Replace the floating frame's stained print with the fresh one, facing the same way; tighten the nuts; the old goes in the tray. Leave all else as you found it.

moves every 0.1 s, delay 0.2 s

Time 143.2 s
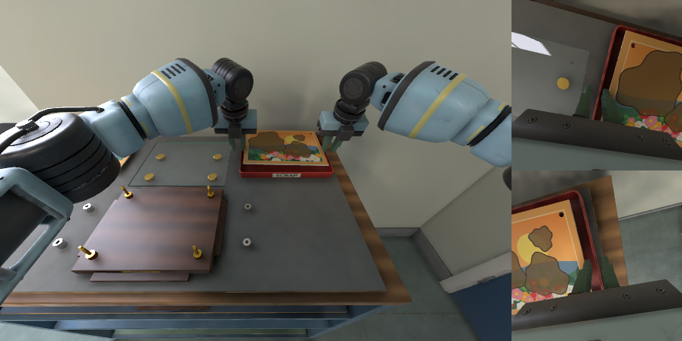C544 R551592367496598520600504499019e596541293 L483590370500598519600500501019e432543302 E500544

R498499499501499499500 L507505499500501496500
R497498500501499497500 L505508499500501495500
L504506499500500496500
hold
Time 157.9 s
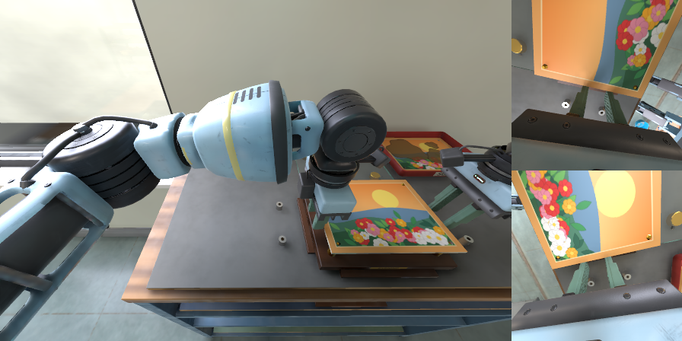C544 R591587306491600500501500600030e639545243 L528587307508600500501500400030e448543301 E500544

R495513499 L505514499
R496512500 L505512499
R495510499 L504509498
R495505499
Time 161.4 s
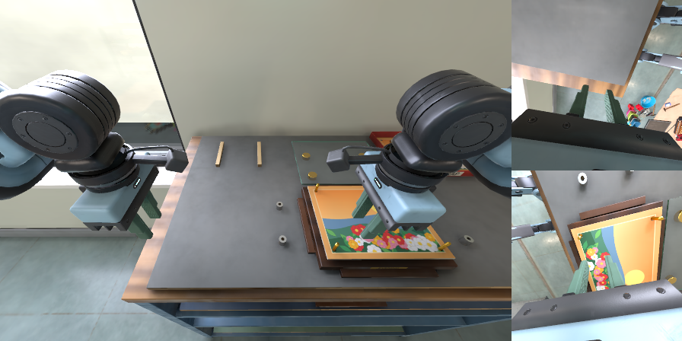C544 R544580296500600500501500600030e617538278 L447579298501600500500500400030e375540279 E500544

hold
hold
B500498500
B500494500
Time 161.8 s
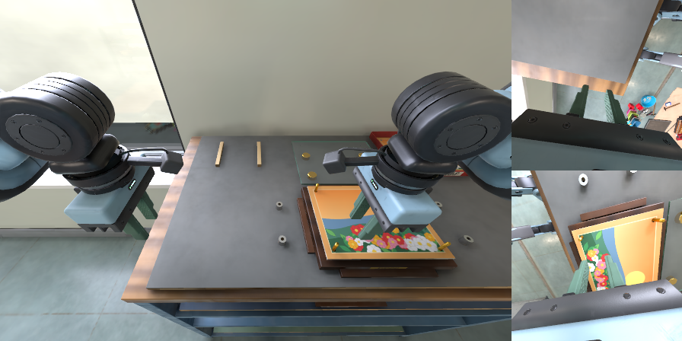C544 R543580296500600500501500600030e617538278 L446580298500600500500500400030e374540278 E500544

B500489500
B500484500
B501479500
B501476500
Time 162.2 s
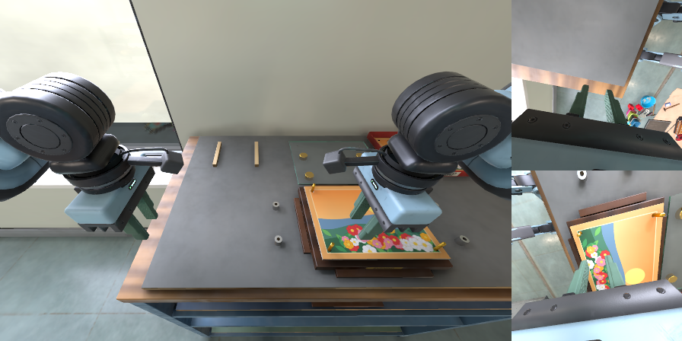C544 R544580296500600500501500600030e616538278 L447580298500600500500500400030e373540278 E500544

B500473500
B500470500
B501467500
B501466500
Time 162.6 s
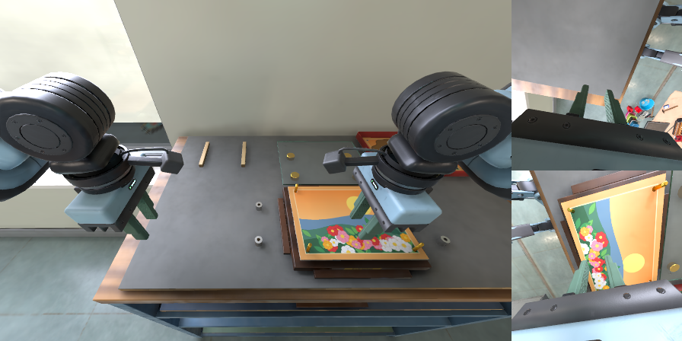C544 R544580296500600500501500600030e616538278 L447580298500600500500500400030e373540278 E500544

B500464500
B500463500
B501463500
B501464500
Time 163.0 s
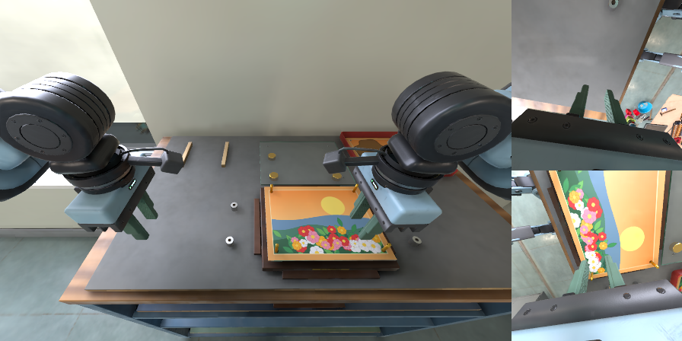C544 R544580296500600500501500600030e615538278 L447580298500600500500500400030e372540278 E500544

L500500501 B501465500
B501466500
B500469500
B500472500
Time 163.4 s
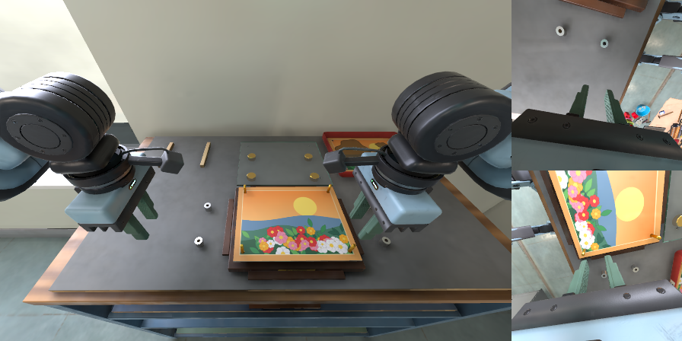C544 R544580296500600500501500600030e615538278 L447579298500600500500500400030e372540278 E500544

B500474500
B501477500
B501482500
B500486500
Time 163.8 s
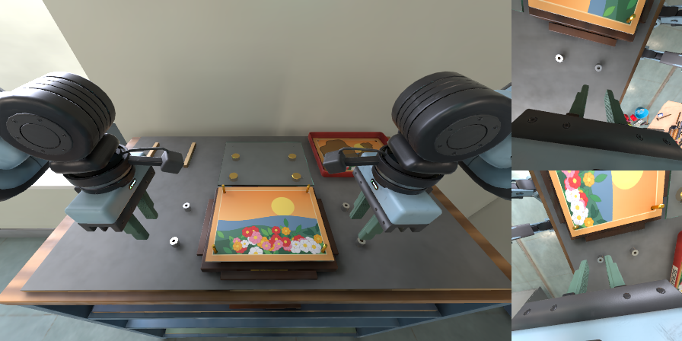C544 R543580296500600500501500600030e616538278 L447579298500600500500500400030e373540278 E500544

B500490500
hold
hold
hold
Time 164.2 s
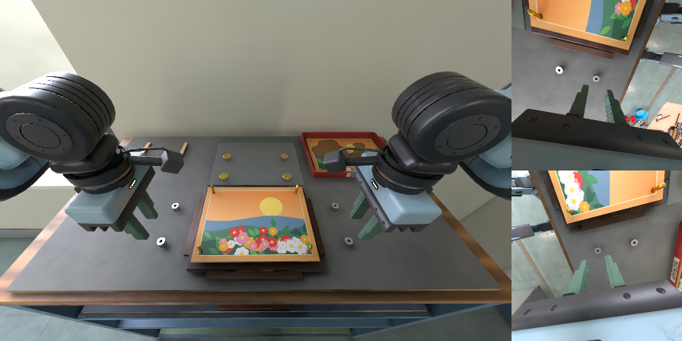C544 R543580296500600500501500600030e617538278 L447579298500600500500500400030e374540278 E500544

hold
hold
hold
hold
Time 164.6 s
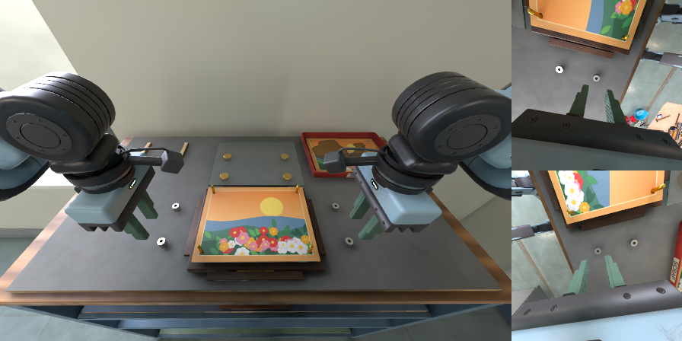C544 R544580296500600500501500600030e617538278 L447579298500600500500500400030e374540278 E500544

hold
R502510501 L501510500
R504522502 L503522501
R503532502 L503531501
R501536501500499500500 L501535500
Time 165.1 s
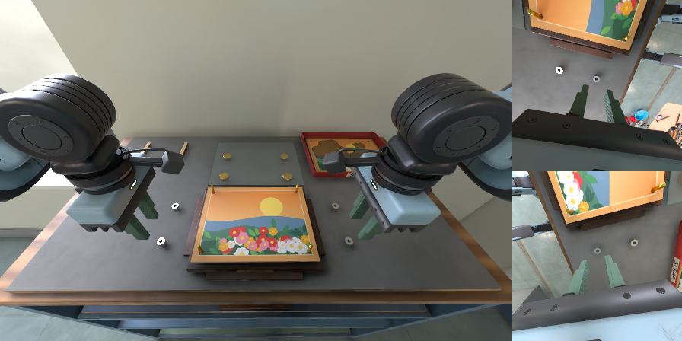C544 R544582296500600500501500600030e617539278 L447581298500600500500500400030e374541278 E500544

R500531500 L500531499
R500523500 L500523500
R501512500 L500512500
R501504500 L500504500
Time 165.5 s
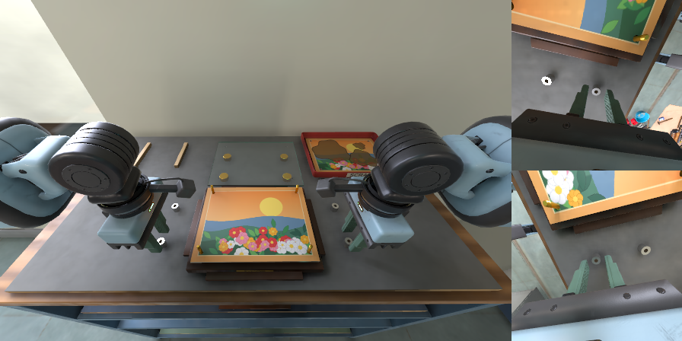C544 R544596297500600500500500600030e619547277 L447595298500600500500500400030e374548278 E500544

hold
hold
R500500500500500500482 L500500500500501500482
hold
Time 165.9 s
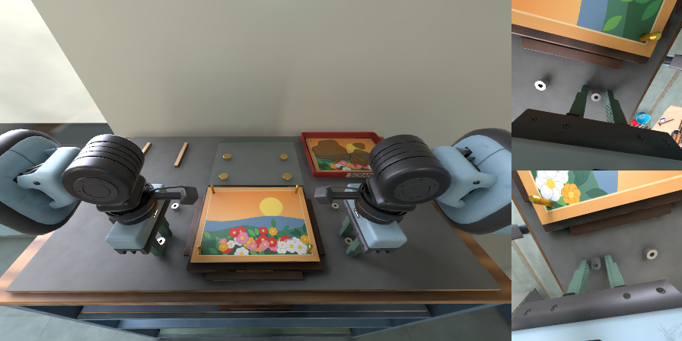C544 R545599297500600500500500600030e619548276 L447598299500600500500500400030e374550278 E500544

L500500500500500500500
hold
R500498500 L500498500
R499494500500500500495 L500494500500500500495
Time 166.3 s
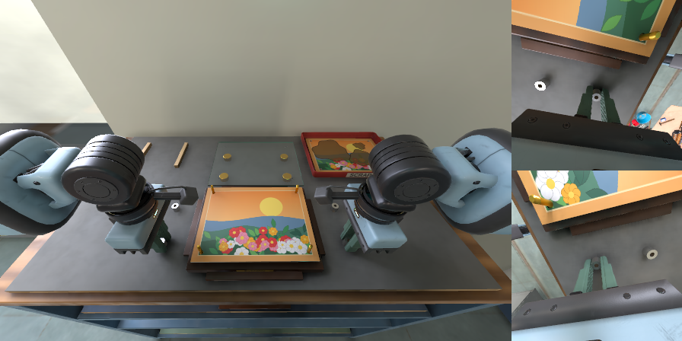C544 R545599297500600500500500600015e619548276 L447598299500600500500500400015e374550278 E500544

R498483499 L501483500
R497468499 L503468499
R490458497 L509460497
R479457493 L519458494
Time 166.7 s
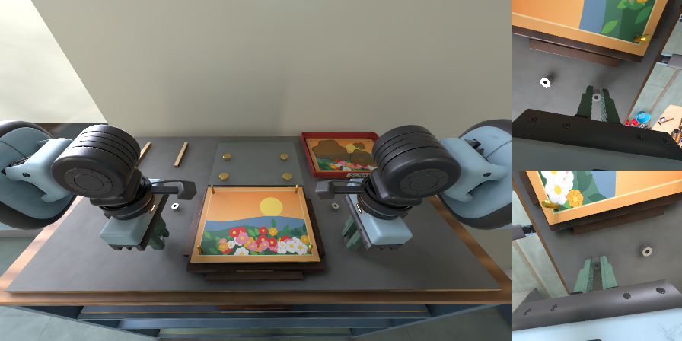C544 R544593296500600500500500600015e619547277 L448593298500600500500500400015e374548278 E500544

R467467490e471477522 L531467491500500501500e527478523
R457483487e462483527 L541483487e538483527
R458495487e462490524 L541495487e536489524
R467499490 L533499490e529493517
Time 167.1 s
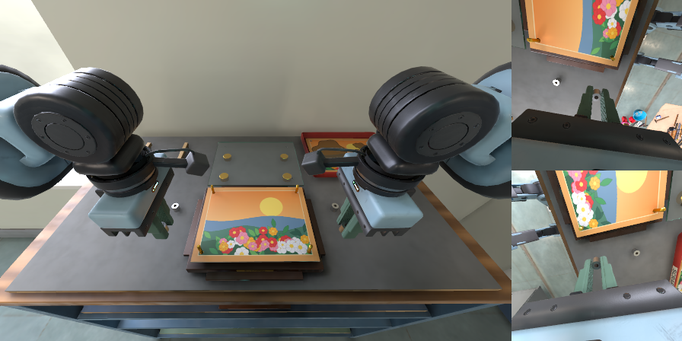C544 R533577293500600500500500600015e610537284 L458577295500600500500500400015e382539285 E500544

R480500494 L520500494e518498510
R491501497 L509501497
hold
hold
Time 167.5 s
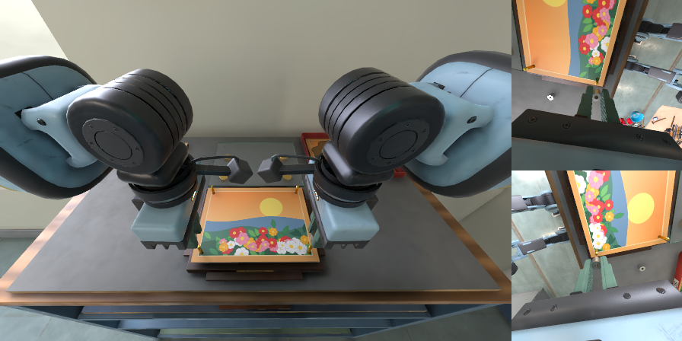C544 R521577289500600500500500600015e597534292 L471577291499600499499499400015e395536293 E500544

hold
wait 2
L500500500501500500500
hold
hold
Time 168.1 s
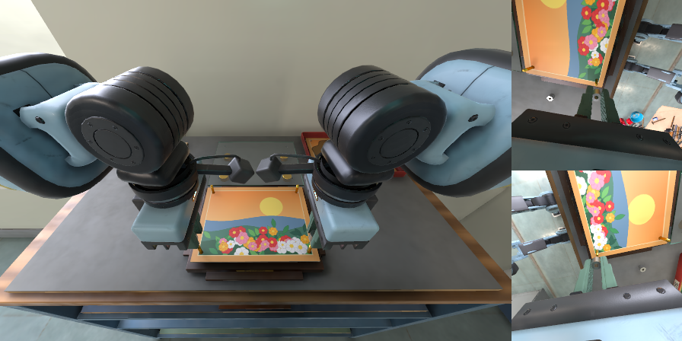C544 R521577289500600500500500600015e597534292 L471576291500600500499500400015e396536293 E500544

R502506500500501500500 L501506501
R504512501 L501512501
R503515501 L501515500
R501515500 L501514500
